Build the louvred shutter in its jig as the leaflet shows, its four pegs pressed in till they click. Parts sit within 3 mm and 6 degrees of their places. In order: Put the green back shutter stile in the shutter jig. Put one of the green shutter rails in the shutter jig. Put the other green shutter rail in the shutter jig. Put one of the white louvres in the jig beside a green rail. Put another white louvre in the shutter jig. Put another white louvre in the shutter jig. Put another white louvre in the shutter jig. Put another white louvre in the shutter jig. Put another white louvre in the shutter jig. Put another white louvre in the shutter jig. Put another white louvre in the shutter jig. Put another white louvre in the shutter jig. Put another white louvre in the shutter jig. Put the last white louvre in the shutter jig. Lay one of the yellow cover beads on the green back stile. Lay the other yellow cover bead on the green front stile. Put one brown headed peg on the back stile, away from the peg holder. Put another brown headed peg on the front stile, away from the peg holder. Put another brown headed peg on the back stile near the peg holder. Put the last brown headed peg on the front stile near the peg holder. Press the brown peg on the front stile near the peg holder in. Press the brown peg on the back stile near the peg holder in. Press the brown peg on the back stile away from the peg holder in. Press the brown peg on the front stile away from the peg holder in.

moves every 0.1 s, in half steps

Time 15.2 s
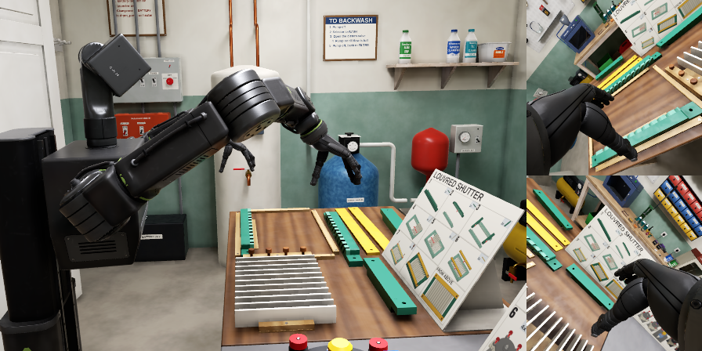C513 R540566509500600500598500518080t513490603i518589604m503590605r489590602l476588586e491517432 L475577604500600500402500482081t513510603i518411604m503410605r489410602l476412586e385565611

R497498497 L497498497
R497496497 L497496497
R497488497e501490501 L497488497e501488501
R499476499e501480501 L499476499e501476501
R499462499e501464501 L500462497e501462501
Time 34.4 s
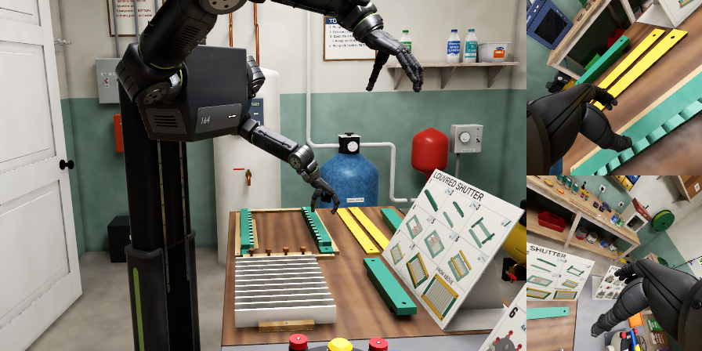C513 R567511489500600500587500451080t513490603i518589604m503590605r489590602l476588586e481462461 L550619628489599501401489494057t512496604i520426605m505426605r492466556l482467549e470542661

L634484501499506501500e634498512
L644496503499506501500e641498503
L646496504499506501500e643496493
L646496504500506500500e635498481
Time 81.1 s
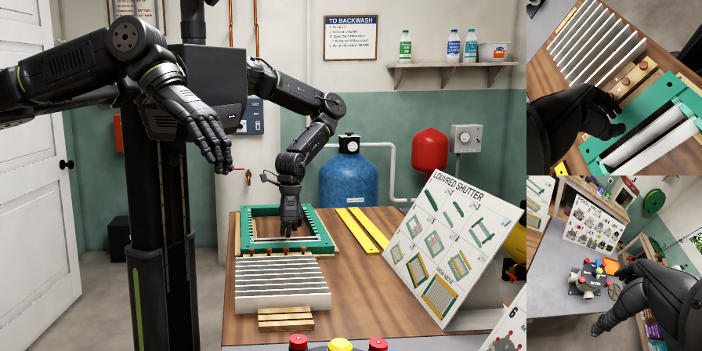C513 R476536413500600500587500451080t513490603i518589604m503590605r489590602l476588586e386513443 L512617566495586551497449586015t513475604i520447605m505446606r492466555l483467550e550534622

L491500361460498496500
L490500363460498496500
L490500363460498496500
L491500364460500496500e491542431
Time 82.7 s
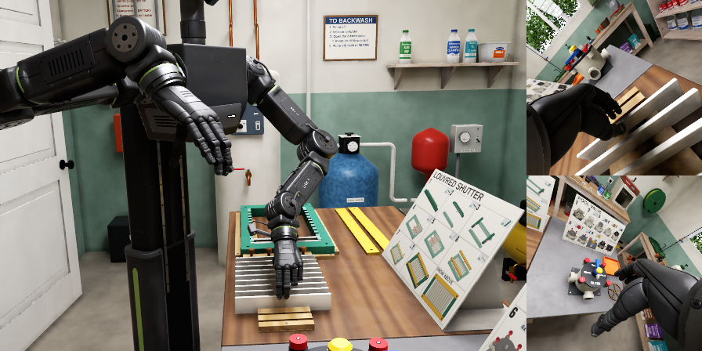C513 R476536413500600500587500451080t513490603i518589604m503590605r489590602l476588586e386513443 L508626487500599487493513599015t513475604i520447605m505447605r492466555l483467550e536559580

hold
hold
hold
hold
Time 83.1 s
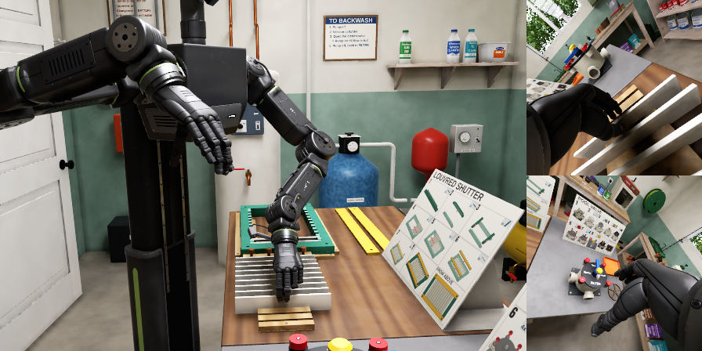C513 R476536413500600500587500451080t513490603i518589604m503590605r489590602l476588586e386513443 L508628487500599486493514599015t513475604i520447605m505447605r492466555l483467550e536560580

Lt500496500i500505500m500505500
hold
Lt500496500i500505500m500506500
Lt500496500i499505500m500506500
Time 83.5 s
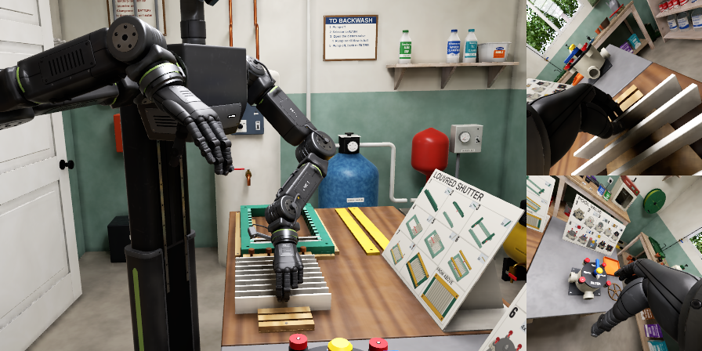C513 R476536413500600500587500451080t513490603i518589604m503590605r489590602l476588586e386513443 L508628487501599486493514599008t513472604i520451605m505451606r492466555l483467550e536560580

Lt500496500i500505500m500506500
Lt500501500i500505500m500503500
Lt500492497i499504498m500504497
Lt503475489i497510495m499511493r500500498l500500498
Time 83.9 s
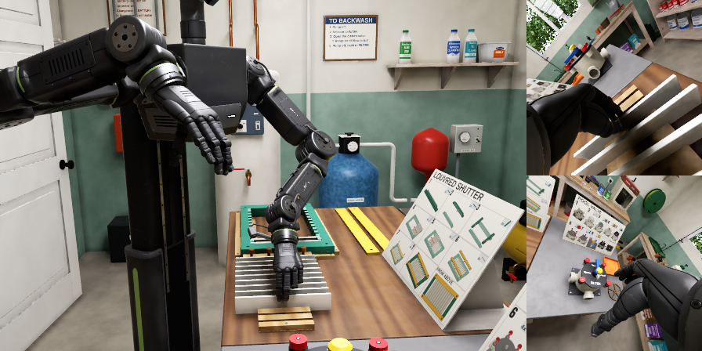C513 R476536413500600500587500451080t513490603i518589604m503590605r489590602l476588586e386513443 L508628487501599486493514599003t513471605i520456606m505455606r492466555l483467550e536560580

Lt505462477i496516491m498517488
Lt506461474i496518490m498519487r500500497
L499486501t506462475i496519489m498520487l501500498
L499462501r500500498
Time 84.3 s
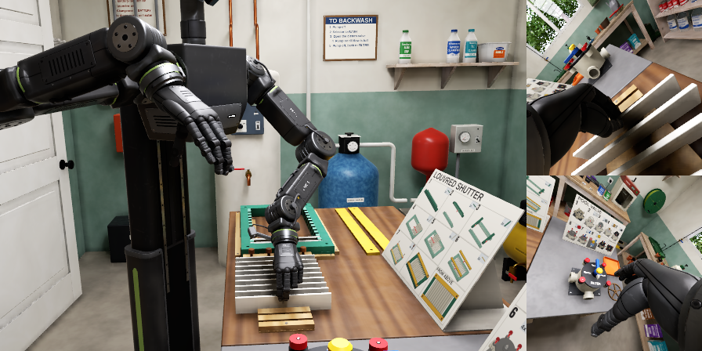C513 R476536413500600500587500451080t513490603i518589604m503590605r489590602l476588586e386513443 L508628487501599486493514599000t512467603i519455605m505455605r492466552l482467548e536560580

L500432506r500500498l501500498
L500404514503500500500r500500498l500500498e544456505
L502404542511500500500
L504430579524500502500r499500498l500500498
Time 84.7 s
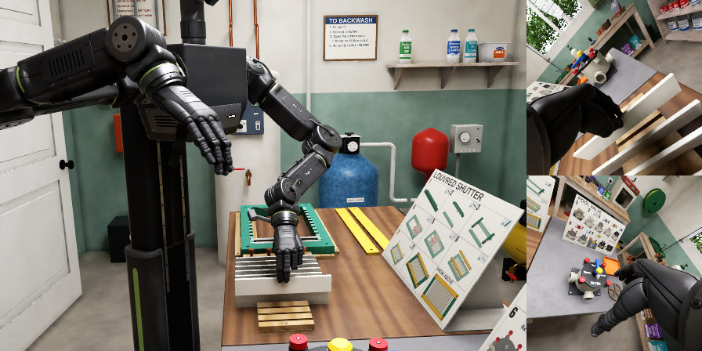C513 R476536413500600500587500451080t513490603i518589604m503590605r489590602l476588586e386513443 L508615489501599488493512599000t512467603i519455605m505455605r492466550l483467545e542554581

L506466613534500503500
L507490635540500504500e541454554
L507500640542500504500r500499498l500499499
L509504642542500504500
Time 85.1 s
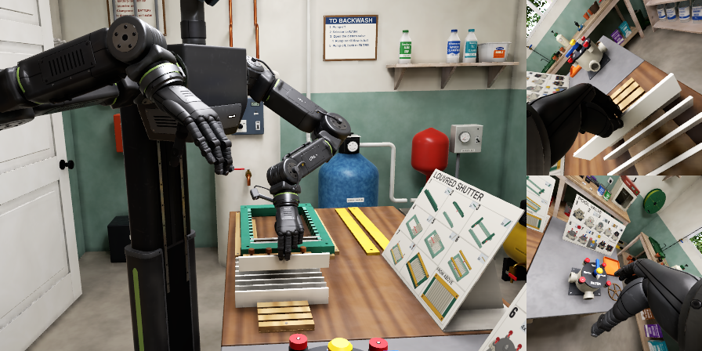C513 R476536413500600500587500451080t513490603i518589604m503590605r489590602l476588586e386513443 L510611508499600507493493600000t512467603i519455605m505455605r491466549l482467544e549547590

L509506642544500502500
L509506642545500504500
L509508642545500504500e517462558
L509506642544500505500e515462558
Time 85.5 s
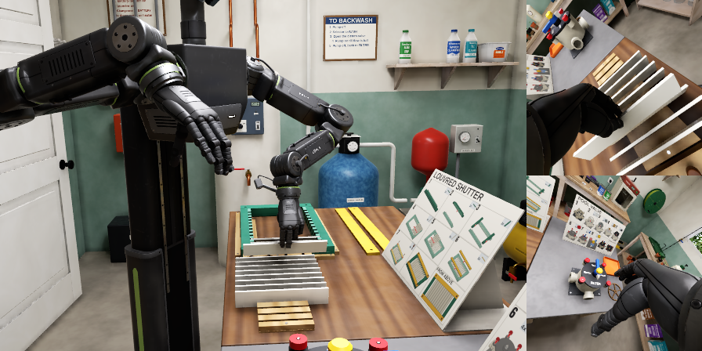C513 R476536413500600500587500451080t513490603i518589604m503590605r489590602l476588586e386513443 L511612528498596527493473596000t512467603i519455605m505455605r492465547l482466543e552541600

L509508644542500504500e510462557
L509508644542500504500e506468561
L507508643544500502500
L507510643544500502500
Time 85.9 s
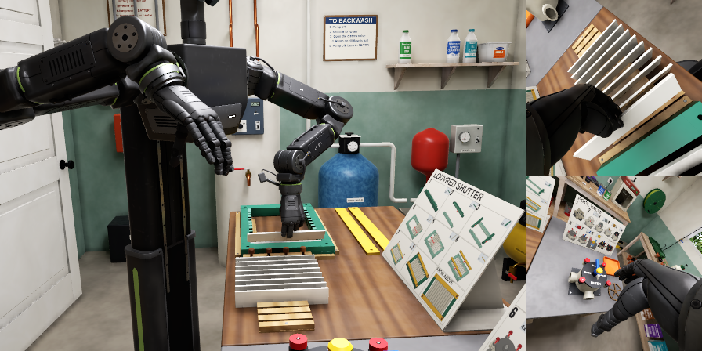C513 R476536413500600500587500451080t513490603i518589604m503590605r489590602l476588586e386513443 L513613554496586550494449586000t512467603i519455605m505455605r492465547l482466543e553536611

L506516639540500504500
L505528634530500502500
L499534620520500503500
L495536596
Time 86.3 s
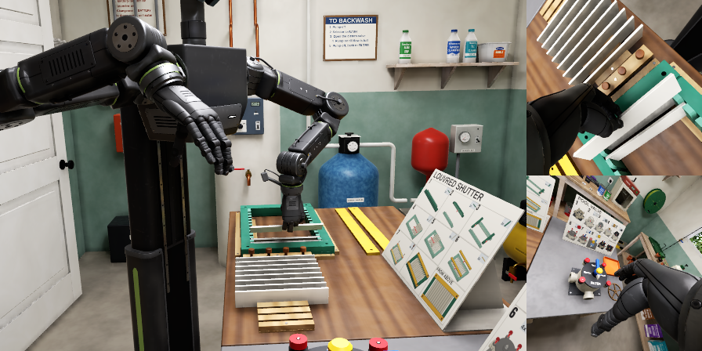C513 R476536413500600500587500451080t513490603i518589604m503590605r489590602l476588586e386513443 L514616576495576565494435576000t512467603i519455605m505455605r492465547l482466543e551533622

L496528565
L497516537
hold
hold
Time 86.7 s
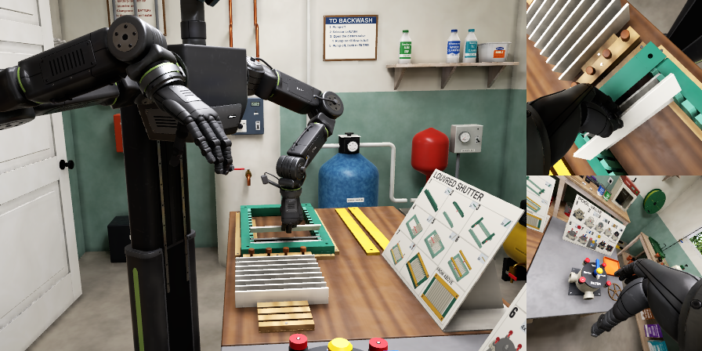C513 R476536413500600500587500451080t513490603i518589604m503590605r489590602l476588586e386513443 L513620584495574567495433574000t512467603i519455605m505455605r492465547l482466543e548533628

hold
hold
L497506508497498503500
L495512518494496506500e494492517
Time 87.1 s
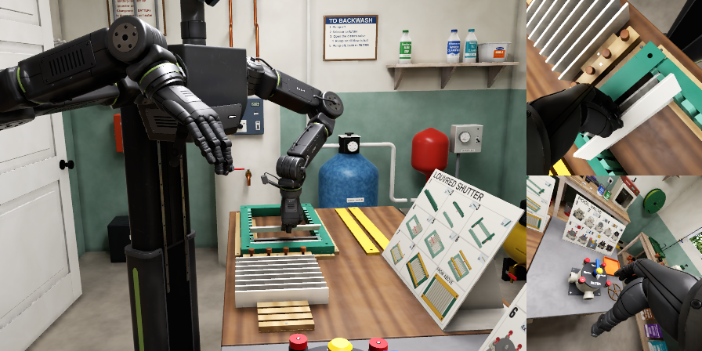C513 R476536413500600500587500451080t513490603i518589604m503590605r489590602l476588586e386513443 L513620584495574567495433574000t512467603i519455605m505455605r492465547l482466543e548533628

L495516521494494506500
L498516521t507464476m498521485r500499499l500499500
L500514517497498503500
L501512513
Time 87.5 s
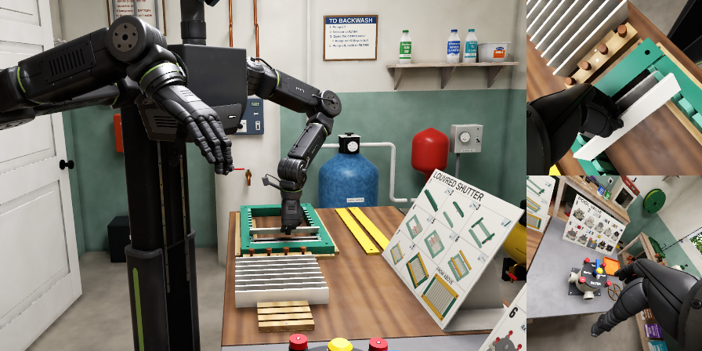C513 R476536413500600500587500451080t513490603i518589604m503590605r489590602l476588586e386513443 L513622587491576565495435576000t513467603i519455605m505455605r492465547l482466543e547532631

L504508510500502503500
L508504509
L507504507501502499500
L503504509500502494500
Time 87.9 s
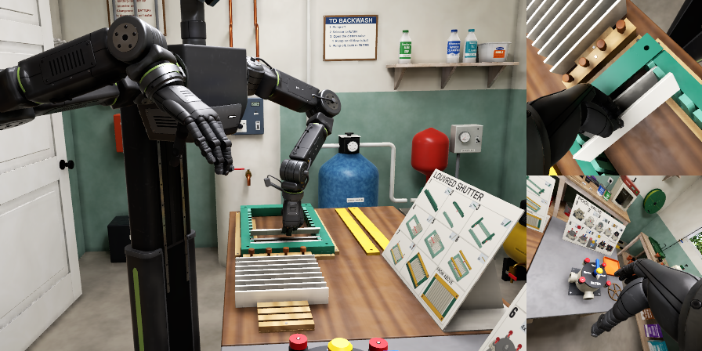C513 R476536413500600500587500451080t513490603i518589604m503590605r489590602l476588586e386513443 L514624589491576565496435576000t513467603i519455605m505456605r492464547l482465543e547531632

L497508508
L496510510500502494500
L494514517500504494500
L491516522e483514517
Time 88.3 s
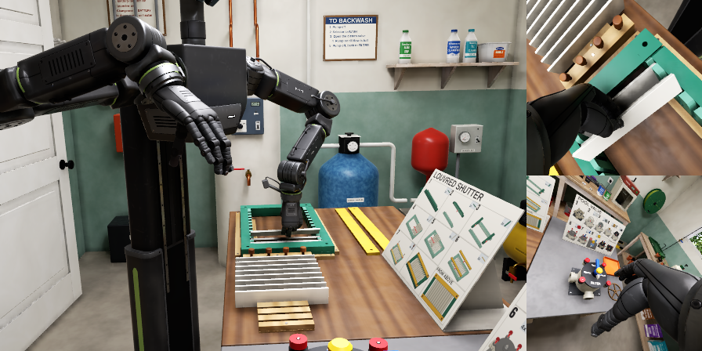C513 R476536413500600500587500451080t513490603i518589604m503590605r489590602l476588586e386513443 L513625590494576565495435576000t513467603i520455605m505455605r492464547l482465543e546532632

L494514520e483510519
Lt505464477m498521486l500499499
L500504508
hold
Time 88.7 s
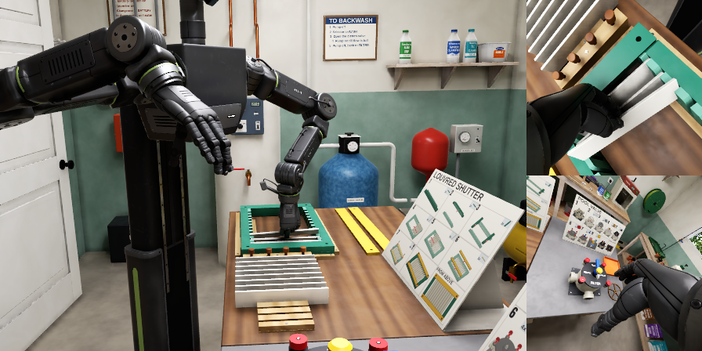C513 R476536413500600500587500451080t513490603i518589604m503590605r489590602l476588586e386513443 L512627592496576565496435576000t513467603i520455605m505456605r492464547l482465543e544534634

hold
hold
L503492492
L503482480
L503472469
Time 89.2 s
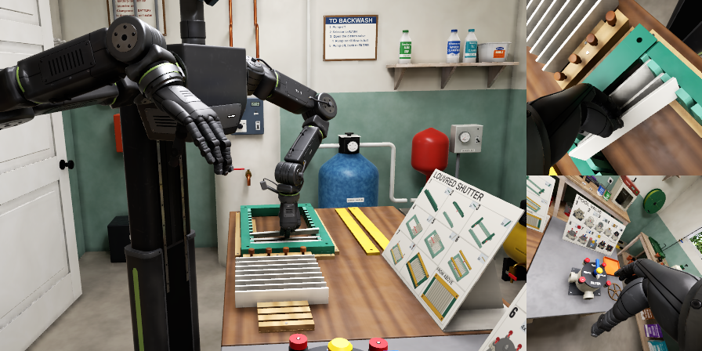C513 R476536413500600500587500451080t513490603i518589604m503590605r489590602l476588586e386513443 L513626591496576565496435576000t513467603i520455605m505455605r492464547l482464542e544534634

L502468465500500500500
L502468465
L501472469
L499480479
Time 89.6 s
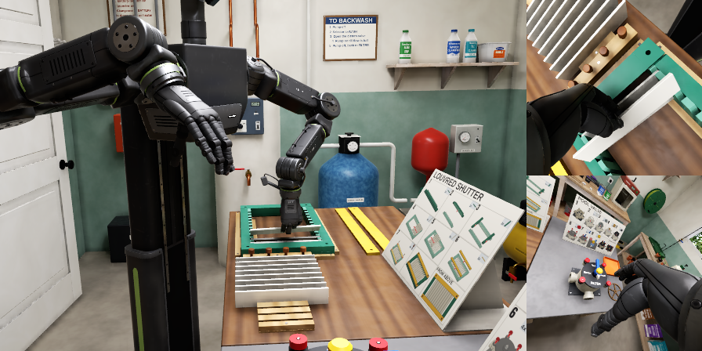C513 R476536413500600500587500451080t513490603i518589604m503590605r489590602l476588586e386513443 L513621585496576565496435576000t513467603i520455605m505456605r492464547l482464542e546534631

hold
hold
hold
hold
L500508511499506499500
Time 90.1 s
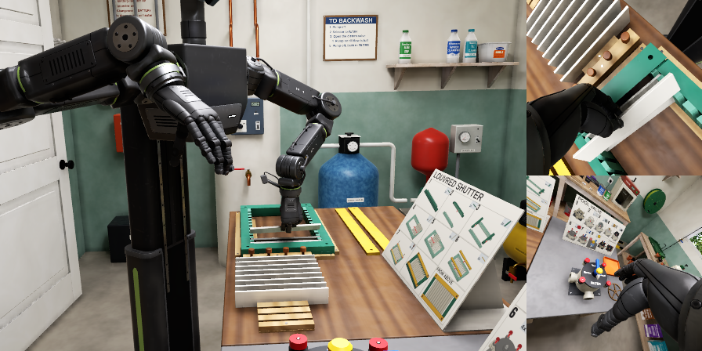C513 R476536413500600500587500451080t513490603i518589604m503590605r489590602l476588586e386513443 L513619584496576565496435576000t513467603i520455605m505456605r492464547l482464542e547534630

L501514521497510500500
L500518525499510499500
L498516524
L497514520
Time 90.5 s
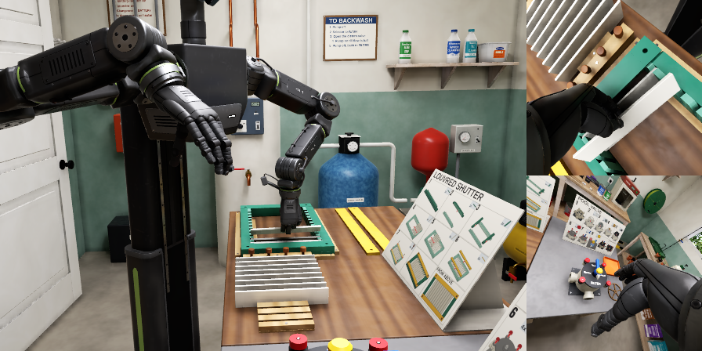C513 R476536413500600500587500451080t513490603i518589604m503590605r489590602l476588586e386513443 L513622586499576565499435576000t513467603i520455605m505456605r492464547l482464542e546533632

L497512514500500497500
L493508510
L489506505
L489504505499498501500
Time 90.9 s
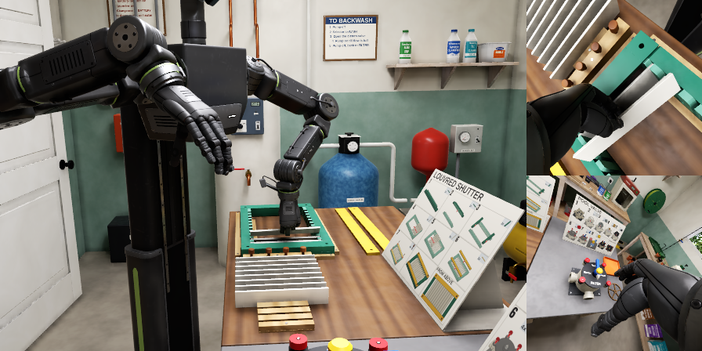C513 R476536413500600500587500451080t513490603i518589604m503590605r489590602l476588586e386513443 L513624588500576565498435576000t513467603i520455605m505455605r492464547l482464542e545534632

L493506507499498504500
L500506508498498507500
L503508511500498506500
L503512517499496504500
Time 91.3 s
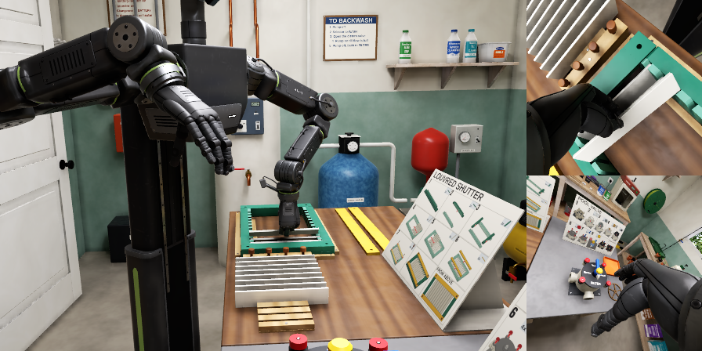C513 R476536413500600500587500451080t513490603i518589604m503590605r489590602l476588586e386513443 L512625589497577564499436577000t513467603i519455605m505456605r492464547l482464542e545534633

L505516523500496503500
L504514518
hold
L500502506
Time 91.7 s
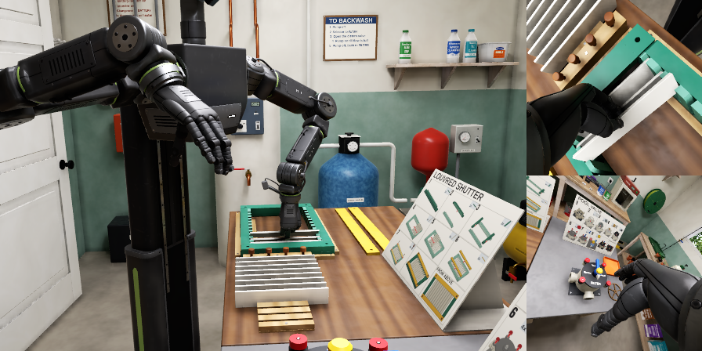C513 R476536413500600500587500451080t513490603i518589604m503590605r489590602l476588586e386513443 L513627592495576564499436576000t513467603i519455605m505456605r492464547l482464542e544533635

hold
hold
Lt503472486i497515493m499516490
Lt501490496i499505498m500506497
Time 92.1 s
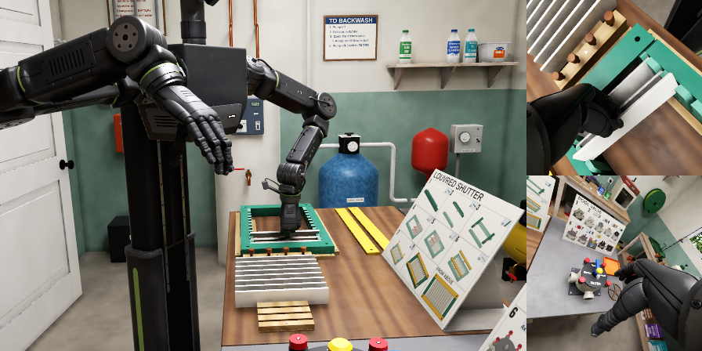C513 R476536413500600500587500451080t513490603i518589604m503590605r489590602l476588586e386513443 L513627592495576564499436576000t513467604i519455605m505456605r492464547l482464542e544533635

Lt500501500i501500500m500499500
Li501499500
Lt500501500i500498500m500498500
Lt500501500i500498500m500498500
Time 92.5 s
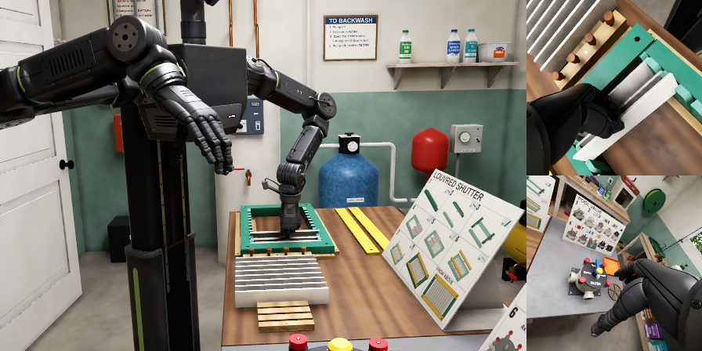C513 R476536413500600500587500451080t513490603i518589604m503590605r489590602l476588586e386513443 L513627592495576564499436576004t513470604i519453605m505453606r492464547l482464542e544533635

Lt500505500i500494500m500493500r500501501l500501501
Lt500506500m500492500r500501503l501503502
Lt500503500m500492500r500501506l500501503
Li501497500m500492500r500501505l501501505
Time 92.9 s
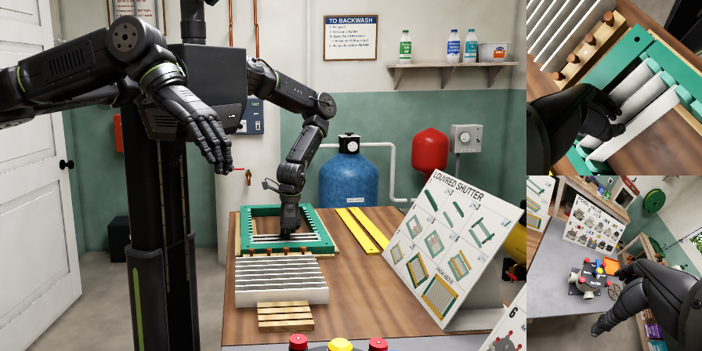C513 R476536413500600500587500451080t513490603i518589604m503590605r489590602l476588586e386513443 L513627592495576564499436576013t513475604i519449605m505450604r492466549l482467544e544533635

Lm500493501
L500500503i501497501m500493502r500500502l500500503
L500496506r500500502
L499482504i501497501l500500501
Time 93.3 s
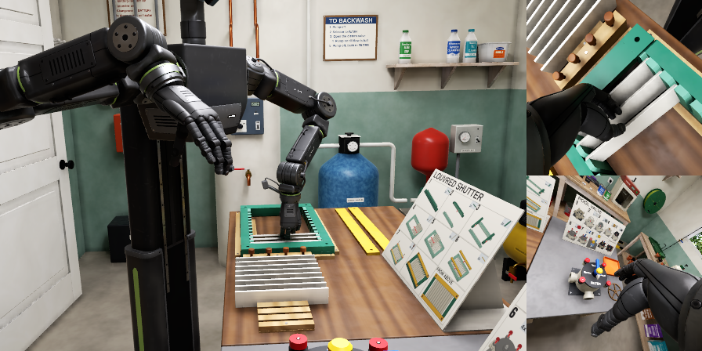C513 R476536413500600500587500451080t513490603i518589604m503590605r489590602l476588586e386513443 L513626592495576564499436576014t513474604i520448605m505448603r492466553l482467548e544533635

L500466497497500500500m501494503r500500502l500500501
L498450472492498500500l501501501
L497444442484498498500i499501500m500503500l500500501
L493456407476498498500m500505499l500500501e522504465
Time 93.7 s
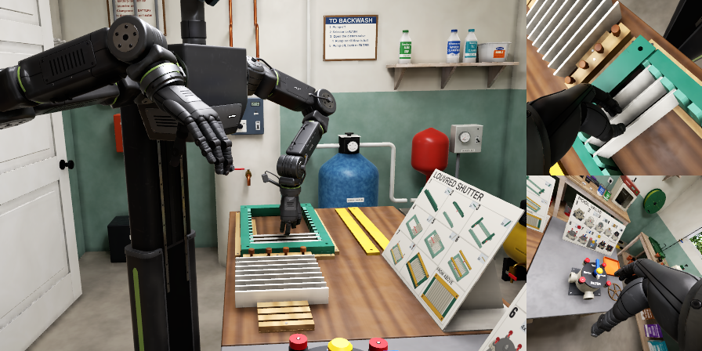C513 R476536413500600500587500451080t513490603i518589604m503590605r489590602l476588586e386513443 L513621590495578562498438578018t513474604i521446606m506441606r492466555l482467550e544531637

L492474382469500497500
L492490368466500497500
L493498363463498497500
L491500361460498496500
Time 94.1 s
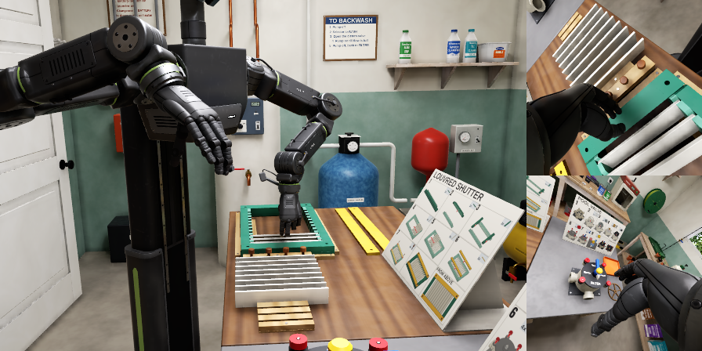C513 R476536413500600500587500451080t513490603i518589604m503590605r489590602l476588586e386513443 L512617568496588547497453588015t513474604i520447606m506446605r492466555l482467550e548535627

L488500361460498496500
L490500363460498496500e503544428
L490500363460498496500e498544426
L491502361460498496500e493544429
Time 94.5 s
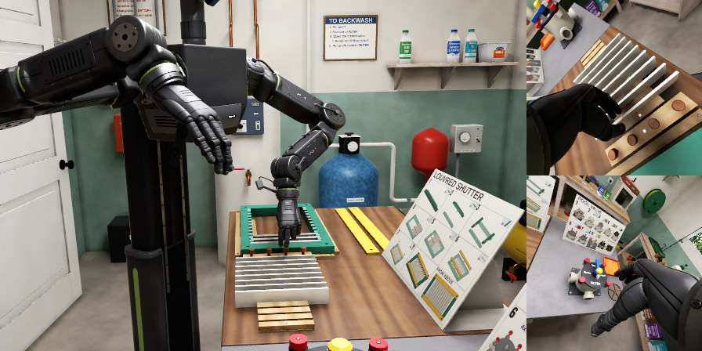C513 R476536413500600500587500451080t513490603i518589604m503590605r489590602l476588586e386513443 L510617545497596527495473596015t513474604i520447606m506446605r492466555l482467550e548542615

L491502361458498496500e486546430
L491502361458498496500
L491502364459498495500
L491504364460498496500
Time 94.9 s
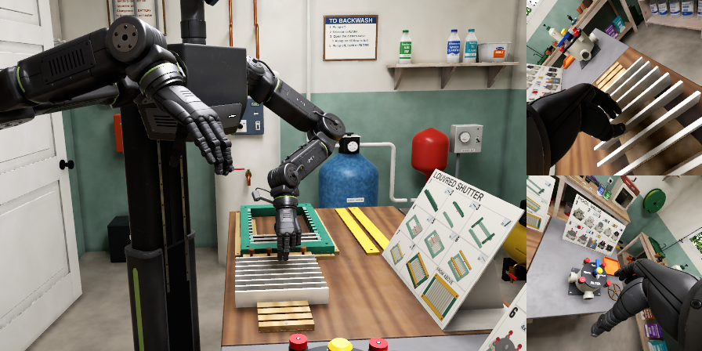C513 R476536413500600500587500451080t513490603i518589604m503590605r489590602l476588586e386513443 L509618524499600508494492599015t513474604i520447606m506446605r492466555l482467550e546550604

L493508365463498497500
L492522374469498497500
L493538390477500497500e460542424
L494550428
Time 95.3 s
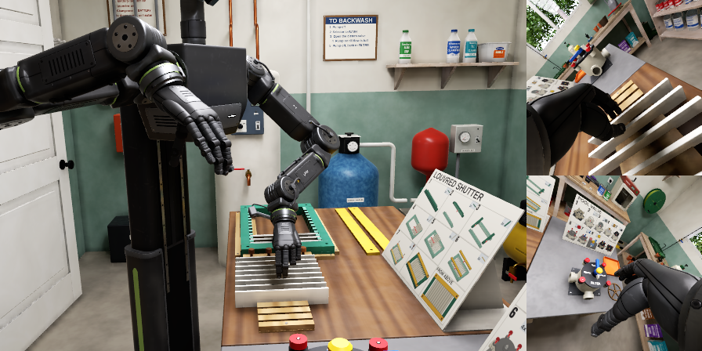C513 R476536413500600500587500451080t513490603i518589604m503590605r489590602l476588586e386513443 L508620502500599490493510599015t513474604i520447606m506446605r492466555l482467550e540558592

L498552460
L497540489
L500522500
hold
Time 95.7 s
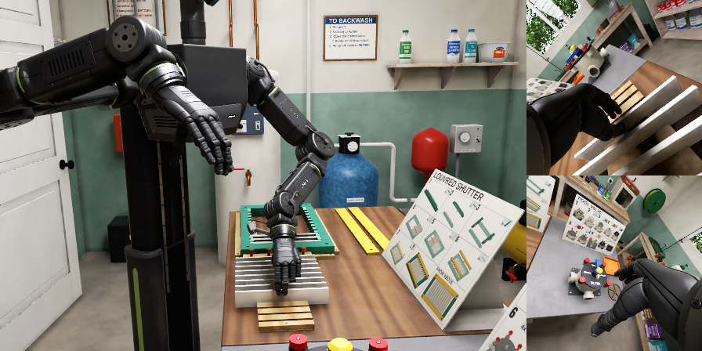C513 R476536413500600500587500451080t513490603i518589604m503590605r489590602l476588586e386513443 L507628494501599486494514599015t513474604i520447606m506446605r492466555l482467550e536561587

hold
hold
Lt500499501i500504500m500503500
Lt500497501i500506500m500506500
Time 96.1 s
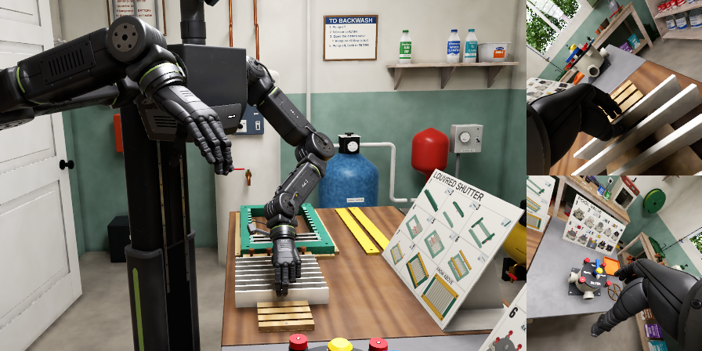C513 R476536413500600500587500451080t513490603i518589604m503590605r489590602l476588586e386513443 L508628494501599486494514599015t513474604i520447606m506446605r492466555l482467550e536561587

Lt500496501i500506500
Lt500494500i500507500m500506500
Lt500493500i500507500m500506500
Lt500493499m500506499
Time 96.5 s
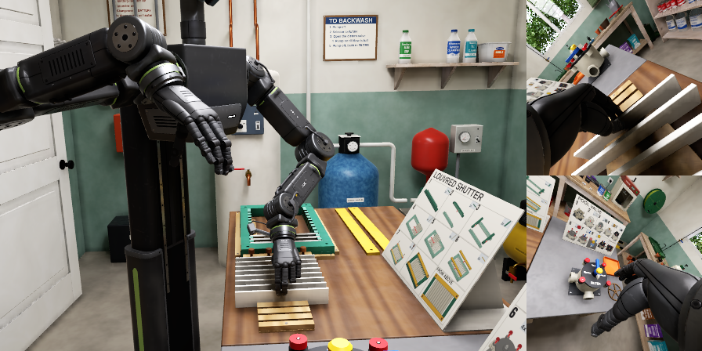C513 R476536413500600500587500451080t513490603i518589604m503590605r489590602l476588586e386513443 L508628494501599486494514599004t513470605i520454607m506454606r492466555l482467550e536561588

Lt501489496i499506497m499504497
Lt503473487i497512494m498510493r500500498l501500498
Lt506460475i495518490m498516489
Lt507458471i494519488m499517489r500500497
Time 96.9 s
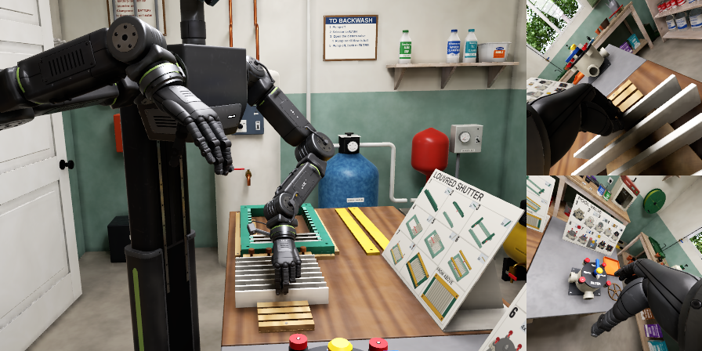C513 R476536413500600500587500451080t513490603i518589604m503590605r489590602l476588586e386513443 L508628494501599486493514599000t512469605i521457606m504456604r492466554l482467549e536561588

L500494503t507457472i493521488m500518489l500500498
L500474503t507459472i493523487r500500498
L500450503t507460473r500500498l500500498
L498418510503500500500
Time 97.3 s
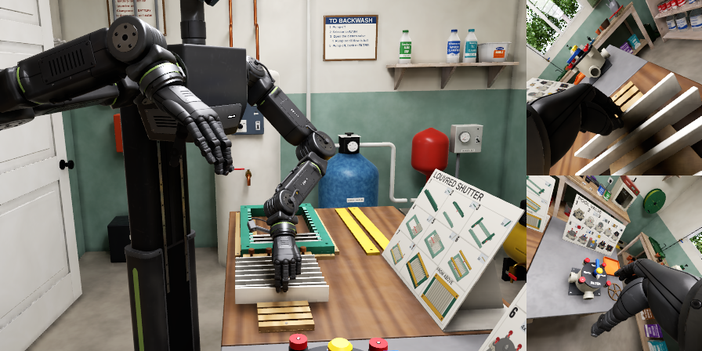C513 R476536413500600500587500451080t513490603i518589604m503590605r489590602l476588586e386513443 L508626494501599486493514599000t513467604i521456606m505455605r492466552l482467547e537560588

L501400524507500502500m498520487r500500498l500500498e547450508
L503416561518500502500e550444524
L505448598528500503500r500500498l500499498e549444542
L506480627537500503500e540452556
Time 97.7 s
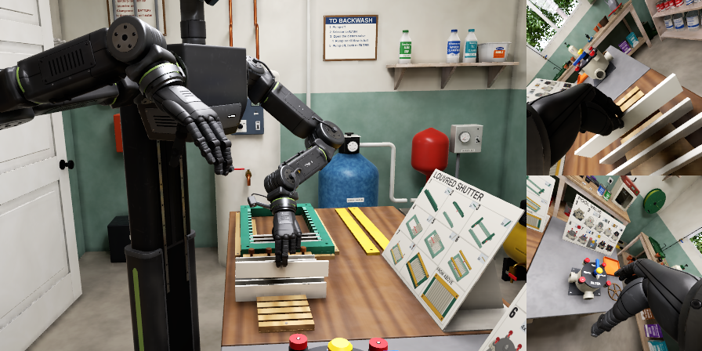C513 R476536413500600500587500451080t513490603i518589604m503590605r489590602l476588586e386513443 L508612499501600491493509599000t513468604i521456606m506455605r492466550l482467545e544553591

L509496639541500502500e534456561
L509502642542500504500r500499499l500499499e527458563
L509506642542500504500e522458563
L507506643542500504500e517458564
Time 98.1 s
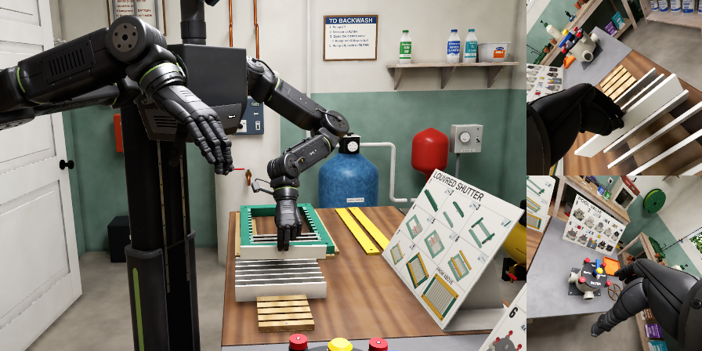C513 R476536413500600500587500451080t513490603i518589604m503590605r489590602l476588586e386513443 L510611524499599515493485599000t513468604i521456606m506455605r492465548l482465544e549546602

L507508643544502502500r499499499l500500499
L507506643544502502500
L509506644545500504500
L509508644544500505500
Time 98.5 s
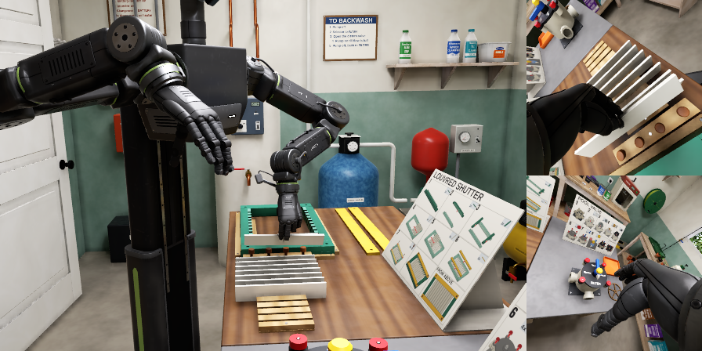C513 R476536413500600500587500451080t513490603i518589604m503590605r489590602l476588586e386513443 L511612547498593537494463593000t513468604i521456606m506455605r491465547l482465543e551540613

L509508644544500505500
L509510642542500504500e493466562
L507512643541500502500e490466562
L505522637534500501500
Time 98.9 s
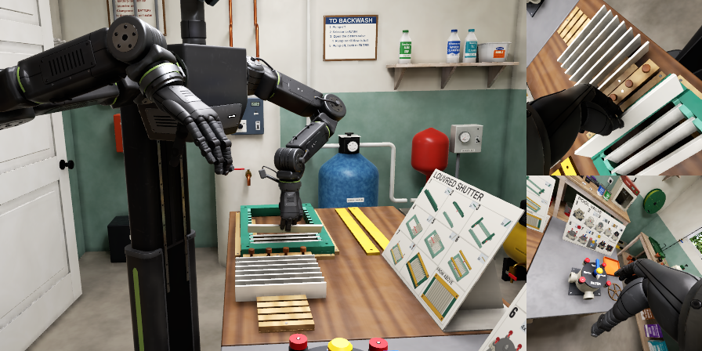C513 R476536413500600500587500451080t513490603i518589604m503590605r489590602l476588586e386513443 L513613571496582557495442582000t513468604i521456606m506455605r491465547l482465543e549534624

L500532630525500500500
L497536609
L496534585
L496522551
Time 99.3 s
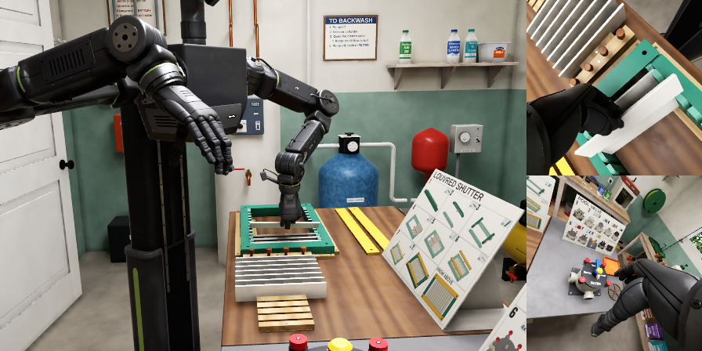C513 R476536413500600500587500451080t513490603i518589604m503590605r489590602l476588586e386513443 L513618589496575566495434575000t513468604i521456606m506455605r491465547l482465543e545531635

hold
hold
hold
hold
